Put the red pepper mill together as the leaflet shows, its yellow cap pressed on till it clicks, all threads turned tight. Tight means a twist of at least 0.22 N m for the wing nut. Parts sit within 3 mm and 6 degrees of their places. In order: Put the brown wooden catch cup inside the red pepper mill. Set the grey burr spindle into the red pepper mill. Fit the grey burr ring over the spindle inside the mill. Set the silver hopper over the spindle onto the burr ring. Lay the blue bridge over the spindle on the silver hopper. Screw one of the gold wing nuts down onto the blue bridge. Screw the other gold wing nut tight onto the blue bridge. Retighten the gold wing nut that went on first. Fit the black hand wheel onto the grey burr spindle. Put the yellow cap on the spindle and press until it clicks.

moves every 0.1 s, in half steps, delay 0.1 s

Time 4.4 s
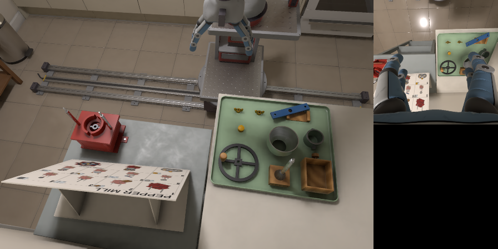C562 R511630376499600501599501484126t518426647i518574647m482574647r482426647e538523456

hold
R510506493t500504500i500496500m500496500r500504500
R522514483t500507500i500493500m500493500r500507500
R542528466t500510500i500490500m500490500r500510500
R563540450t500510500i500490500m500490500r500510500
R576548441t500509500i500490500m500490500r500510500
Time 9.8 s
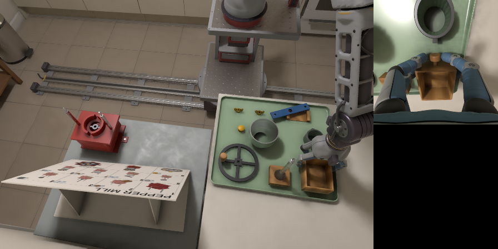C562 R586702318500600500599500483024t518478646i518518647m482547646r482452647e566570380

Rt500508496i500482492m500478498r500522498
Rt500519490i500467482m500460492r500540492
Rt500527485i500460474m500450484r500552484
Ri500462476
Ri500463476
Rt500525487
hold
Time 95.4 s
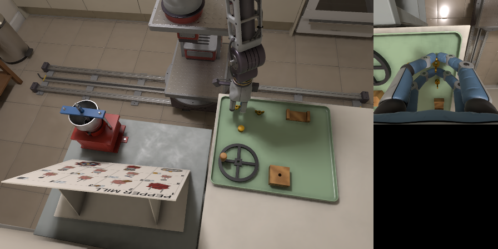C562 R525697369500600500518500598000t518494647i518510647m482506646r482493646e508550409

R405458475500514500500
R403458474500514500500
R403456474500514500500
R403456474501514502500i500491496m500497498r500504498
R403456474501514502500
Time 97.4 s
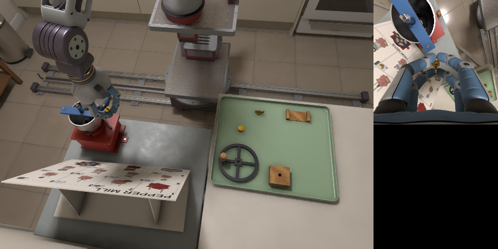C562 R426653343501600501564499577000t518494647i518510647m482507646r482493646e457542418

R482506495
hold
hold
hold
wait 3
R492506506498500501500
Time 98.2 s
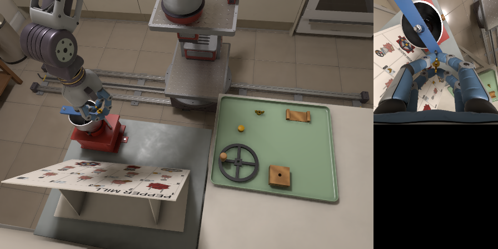C562 R424654342501600501564499577000t518494647i518510647m482507646r482493646e456543417

R485512513
R484514516
R491514511501500502500
R493512505
R497508502
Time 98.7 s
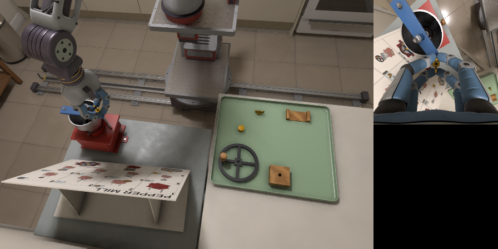C562 R421657345499600501564500577000t518494647i518510647m482507646r482493646e455544417

R498506501
R500508500
R500510500
R500508500
R500504500
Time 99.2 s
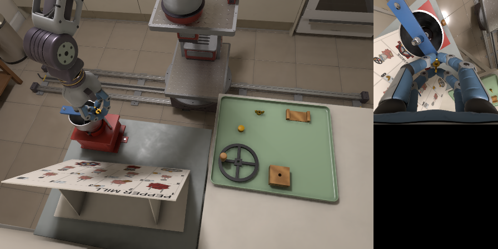C562 R421659345499600501564500577000t518495647i518510646m482507646r482493646e454544417

R500504500t500507497m500495499r500504499
Rt500508496i500488495m500494498r500505498
Rm500493498r500506498
hold
Ri500487495
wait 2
R500504500499546498500t500512494i500481491m500488494r500511495
R500504500499592498500t500517491i500474486m500481490r500519490
R500504500500614500500t500518490i500474485m500481489
R500502500500616500500
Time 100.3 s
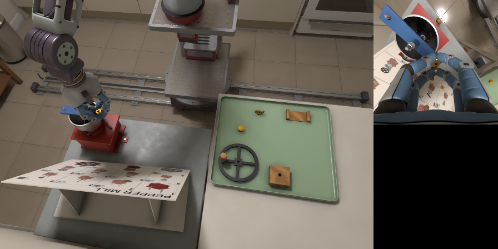C562 R420659345499600501589500545000t518495646i518509646m482505646r482495646e454544417

R500502500500616500500m500482490
R501502502499616498500m500479488r500521488
R501502502499616498500
R503502501500614500500
R503502501500614500500
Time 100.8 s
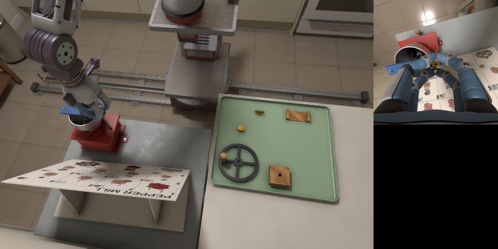C562 R420659345500600501584501445000t519495646i518509646m482505646r482494646e454544417

R502502499500614500500
R503502498500616500500
R503502498500616500500i501475487
R503502498498616501500
R503502498498614501500
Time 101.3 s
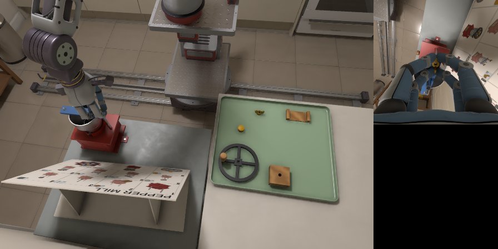C562 R420659345500600501496501400000t519495646i518508646m482505646r482494646e454544417

R504502495498614501500
R504500495500614500500
R504500495500616500500
R504500495498616501500i501475486m500481488r500522487
R504500495498614501500i501475486
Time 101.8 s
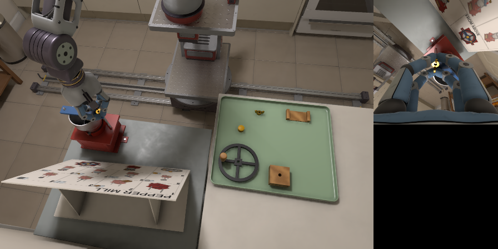C562 R420659346500600501412500453000t519495646i518509646m482504645r482493646e454544417

R503500493498614501500i501475486
R503500493500616500500i501475486
R500500493500616500500i501475486
R500500493500614500500i501475486
R500500493498614501500i502475486
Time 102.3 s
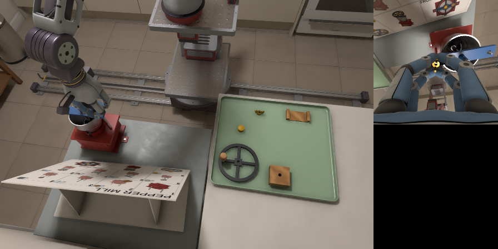C562 R421659346500600501414499551000t518496646i518509646m482504645r482495646e454544417

R498500494498614501500i502474486
R498500494500614500500t499516491i502474486
R497500495500614500500i502474486
R498500497500608500500i502474486
R498500497500570500500i502474486
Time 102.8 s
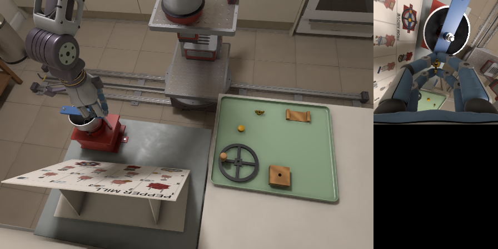C562 R421659345499600501489499599000t518496646i518509646m482505645r482494646e455544417

Ri502474486
R499500498499504498500i502474486
Ri502474486
Ri502474486
Rt500513493i501480490m500484491r500516491
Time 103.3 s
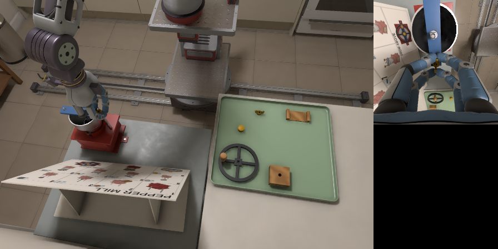C562 R421659345500600501520499598000t518496646i518509646m482505645r482494646e454544417

Rt500504498i501493497m500494497r500506497
Rt500499500i500500501m500501500r500499500
Ri500501500
Rt500499500m500501500r500499500
R497500499t500499500i500500499m500501500r500499500
Rt500497500i500501499m500502500r500497500
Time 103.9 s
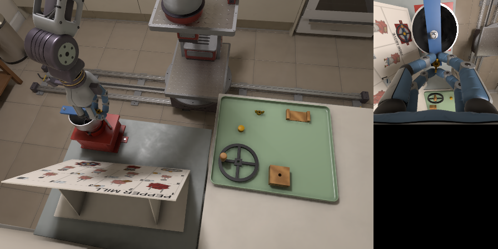C562 R421659345500600501520499598003t518494646i518512647m482507645r482493646e454544417

Rt500498500m500502500
Rm500502500
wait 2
Rm500499500
hold
Rr500501500
hold
R500496500500498500500
R501478502500484500500
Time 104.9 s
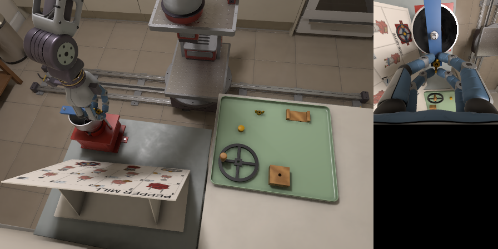C562 R420659345500600501520500598006t518492646i518513646m482509646r482491646e454544417

R501462502498466501500t500500501i500500501m500500501r500500501
R501468502498432501500t500504501i500501501m500497501r500499501
R500488500500402500500
R500500500500388500500t500502500i500499500m500498500r500501500
R500500500500386500500t500505498i500491497m500493497r500509497
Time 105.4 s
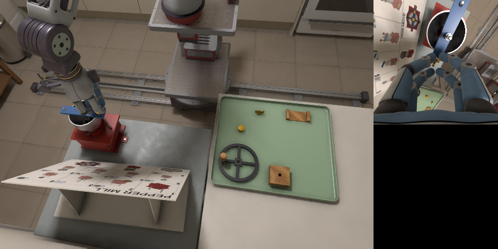C562 R421654345500600500455500589003t518495647i518514647m482506647r482490647e455542419

R500500500498384501500t500510494i500482493m500485492r500518492
R500502500498384501500t500515491i500476488m500478487r500525487
R498500501500384500500t500512493i500481491m500481490r500521489
R498500501501384502500t500504498i500492497m500491496r500510496
R500500500499384503500t500499500i500499500m500498499r500503499
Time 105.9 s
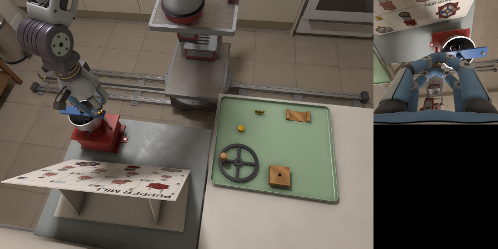C562 R420654345500600500400500506000t518498645i518508645m482505646r482494646e455542419

R502500499498384501500m500498499
R500500500500384500500r500503498
R500500500500384500500r500503498
R500500500500384500500
R500500500500384500500
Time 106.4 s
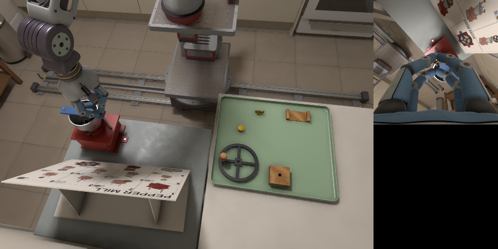C562 R421654345500600500436500423000t518495646i518509646m482506646r482493646e455542419

R500500500498384501500i500498499
R500500500498384501500t500502499
R500500500499384503500
R500500500501384502500
R500500500501384502500
